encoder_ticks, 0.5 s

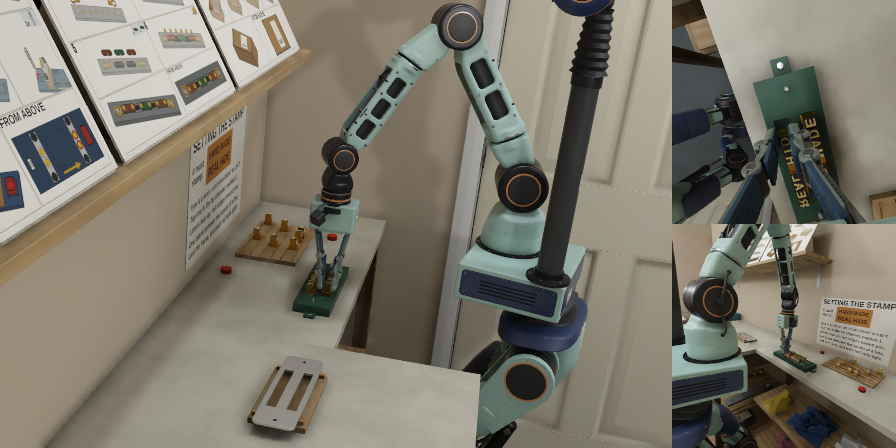R joints -18 25 13 124 -10 33 116, 371 194 874, -1 0 -100, 98 22 -1, 15. Torso joints 345. Base. Camera -293 1864 1665, 34 -87 -35, -91 -40 10
1842,2334,2198,3455,1933,2418,3366,15,345,0,0,2048

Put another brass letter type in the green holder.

1848,2339,2198,3458,1935,2408,3358,11,345,0,0,2048
